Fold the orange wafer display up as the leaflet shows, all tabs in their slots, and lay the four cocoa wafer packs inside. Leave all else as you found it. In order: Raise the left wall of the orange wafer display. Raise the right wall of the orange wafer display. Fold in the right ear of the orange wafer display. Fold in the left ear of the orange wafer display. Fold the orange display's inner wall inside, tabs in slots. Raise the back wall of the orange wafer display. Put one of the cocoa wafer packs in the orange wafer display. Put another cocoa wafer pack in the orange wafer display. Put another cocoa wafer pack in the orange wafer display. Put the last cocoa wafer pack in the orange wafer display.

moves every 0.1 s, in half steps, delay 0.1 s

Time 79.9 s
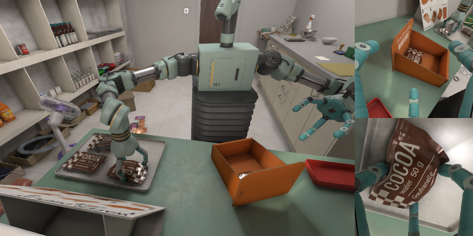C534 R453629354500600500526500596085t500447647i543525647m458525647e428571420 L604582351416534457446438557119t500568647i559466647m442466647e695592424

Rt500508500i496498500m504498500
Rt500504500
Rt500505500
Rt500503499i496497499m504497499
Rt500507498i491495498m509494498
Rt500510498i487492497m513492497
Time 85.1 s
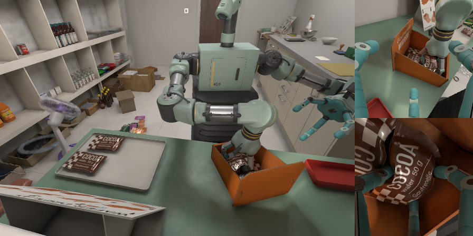C534 R558626358496598517479482596078t500452647i541523647m460523647e495575376 L605582351416534457446438556119t500568647i559466647m442466647e695592424

hold
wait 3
Rt500499499
hold
hold
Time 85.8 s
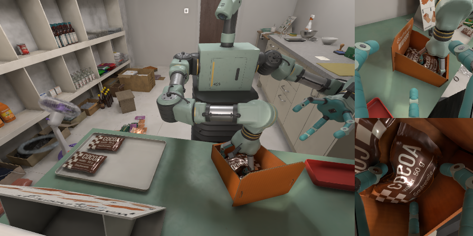C534 R558626358496598517479482596092t500445646i547527646m453527647e495575376 L605582351416534457446438557119t500568647i559466647m442466647e695592424

R496498503
hold
Rt500500501
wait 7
R500480498
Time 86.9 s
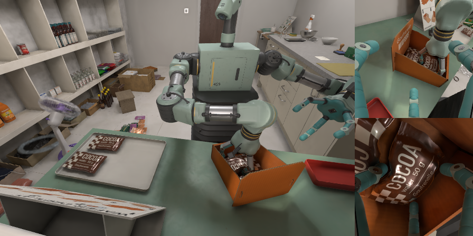C534 R557626359496598517479482596092t500446647i547527646m453527647e495575376 L605582351416534457446438557119t500568647i559466647m442466647e695592424

R501460494
R502432486
R503408477t500499500i502501500m498501500
R500386472
